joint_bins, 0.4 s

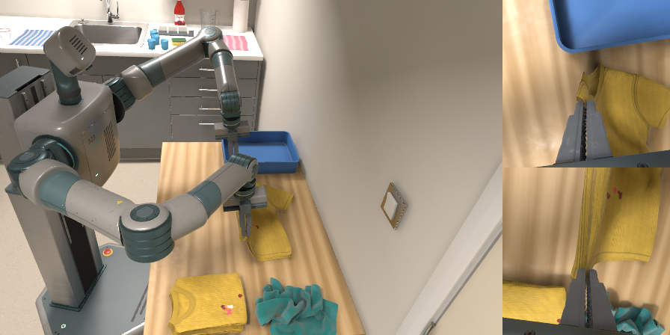R joints 101 29 -99 100 -87 81 -36, 633 -109 928, 11 3 -99, 95 28 11, 4. L joints 120 47 -122 124 -85 71 -2, 524 255 927, 11 3 -99, 95 28 11, 3. Torso joints 630. Base. Camera 704 -914 1798, -7 79 -61, 98 16 8

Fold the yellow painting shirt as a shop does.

120 135 123 146 126 127 139 7 116 128 123 139 126 120 139 0 129 128 128 128
